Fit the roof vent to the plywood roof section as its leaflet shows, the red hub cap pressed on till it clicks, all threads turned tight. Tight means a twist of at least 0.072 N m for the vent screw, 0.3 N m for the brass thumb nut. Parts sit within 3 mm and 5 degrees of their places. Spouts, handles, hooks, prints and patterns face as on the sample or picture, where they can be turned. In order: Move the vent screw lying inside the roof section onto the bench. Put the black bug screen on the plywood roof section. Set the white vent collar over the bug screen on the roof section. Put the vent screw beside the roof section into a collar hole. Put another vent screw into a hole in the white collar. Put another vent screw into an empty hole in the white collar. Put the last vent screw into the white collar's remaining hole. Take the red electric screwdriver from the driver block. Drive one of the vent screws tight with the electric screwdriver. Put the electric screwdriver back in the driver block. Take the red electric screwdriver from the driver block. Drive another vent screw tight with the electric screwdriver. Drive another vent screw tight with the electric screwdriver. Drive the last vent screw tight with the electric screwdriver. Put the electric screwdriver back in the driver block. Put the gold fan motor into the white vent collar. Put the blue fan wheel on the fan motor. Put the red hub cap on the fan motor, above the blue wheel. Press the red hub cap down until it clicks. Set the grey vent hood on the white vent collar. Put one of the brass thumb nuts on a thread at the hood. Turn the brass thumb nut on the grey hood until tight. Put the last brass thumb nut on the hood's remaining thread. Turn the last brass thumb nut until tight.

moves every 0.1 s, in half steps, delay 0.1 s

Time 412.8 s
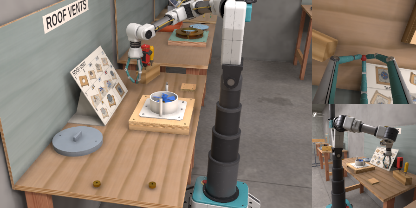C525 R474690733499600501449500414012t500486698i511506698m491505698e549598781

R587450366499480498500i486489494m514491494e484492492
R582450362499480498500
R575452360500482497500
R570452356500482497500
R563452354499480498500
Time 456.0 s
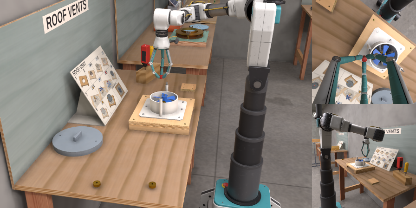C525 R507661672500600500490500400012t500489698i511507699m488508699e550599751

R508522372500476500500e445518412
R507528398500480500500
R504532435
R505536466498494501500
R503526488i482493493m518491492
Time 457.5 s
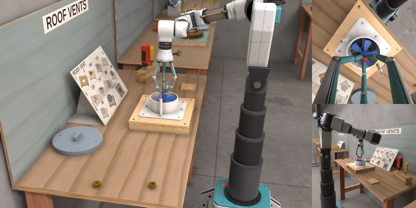C525 R510670655497600493503493400012t500489698i511507699m488507699e547606744

R504510499t499509497m519492492
hold
hold
hold
hold
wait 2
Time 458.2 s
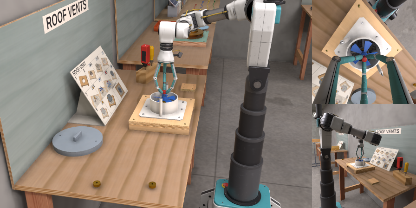C525 R510671655497600492503492400012t500489698i511507699m488508699e548607744

R500500497
R500504497
R500508497t499508498m520492492
R502510499
R502512499
R502512499
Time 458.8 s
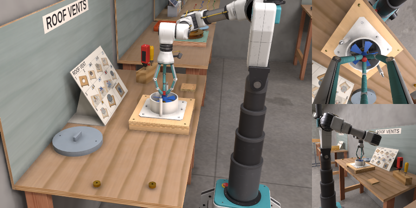C525 R510673655497600492503492400012t500489699i511507699m488508699e548608744

R502510496
R502508496
hold
hold
R500498497
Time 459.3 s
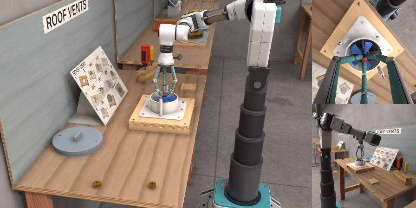C525 R510674655497600492503492400012t500489699i511507699m489508699e548609744

hold
Rt499508497i481494492m519491492
hold
hold
hold
R503498498t500504499i490496496m511495496
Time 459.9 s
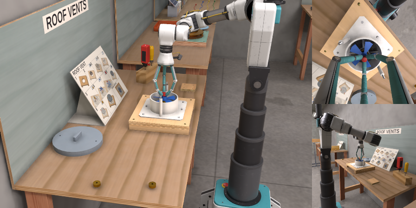C525 R510674655497600492503492400012t500489699i511507699m489508699e548609744

Rt500501500i499499500m501500500
Rt500499500i501500500m499500500
Rt500498500i501501500m499501500
Rt500498500i501501500m499501500
Rt500497500i502501500m498501500
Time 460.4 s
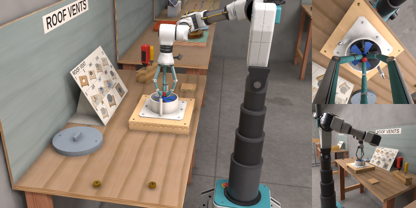C525 R510674655497600492503492400017t500487699i513508699m486509699e548609744

Rt500493500i505503500m495502500
Ri505502500
Rt500495500m498501500
hold
hold
hold
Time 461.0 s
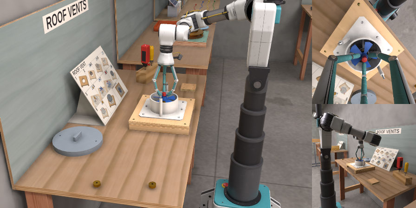C525 R510674655497600492503492400029t500479699i518511699m482511699e548609744

R500486497
R500472497502500499500
R500464493509500496500
R499464488515500494500
R497474490515500494500m499500500
hold
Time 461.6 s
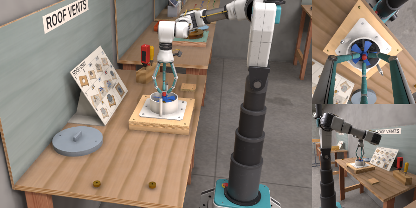C525 R510670655499600496503496400029t500479699i518511699m482511699e546606742

hold
hold
hold
hold
hold
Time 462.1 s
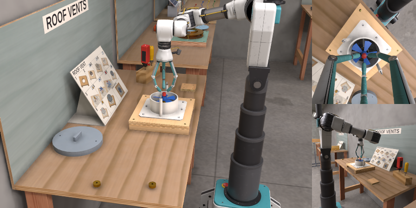C525 R510668654500600500503500400030t500479699i518511699m481511699e543604739

hold
R503500498
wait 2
R500500497t500503500i496498500m504498500
hold
Rt500503500i496498500m504498500
Rt500503500i496498500m504498500
Rt500503500i496498500m504498500
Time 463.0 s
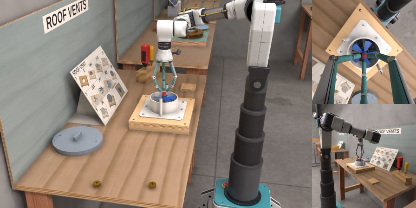C525 R510668654500600500503500400022t500482699i514509699m485509699e543604739

Rt500503500i496498500m504498500
Rt500503500i496498500m504498500
Rt500503500i496497500m504498500
Rt500503500i496497500m504498500
Rt500503500i496497500m504497500
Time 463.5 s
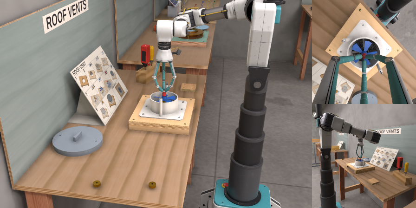C525 R510668654500600500503500400009t500487699i508505699m491506699e543604739

Rt500503501i496498500m504497500
Rt500503501i496498500m504497500
Rt500504500m504498500
Rt500505500
Rt500506499
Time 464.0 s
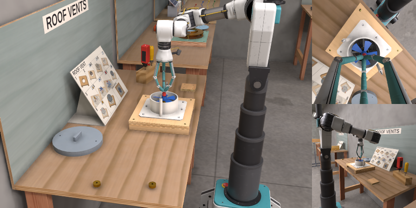C525 R510668654500600500503500400000t500492700i505502700m495502700e543604739

Rt500503499i495498498m505497498
Rt500505498i492495497m509495497
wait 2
R503500498i492496497
R503504498
R503510498
R503512498
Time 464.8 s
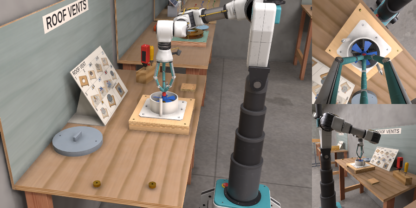C525 R510669654500600500503500400000t500494700i505502700m496502701e544605739

R503514498
R502514499m507496497
R502518499m507496497
Ri493496497
hold
